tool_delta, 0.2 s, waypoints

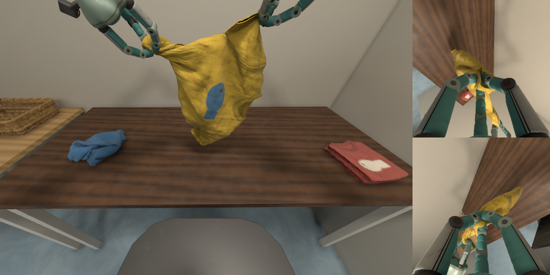R 135 -9 396, -33 72 61, -6 63 -77, 0, tips 0 -5 147, 5 4 148, -8 6 148. L -137 49 396, 36 73 58, -36 -47 81, 3, tips 0 7 147, 7 -7 146, -10 -8 146. Base. Head 0 40. Camera 1292, 0 65 76, 100 0 0

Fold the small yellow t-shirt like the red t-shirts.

R489511458496499496553t500533474i461477457m540476459 L506468483506500499539t500467475i465523464m535522467
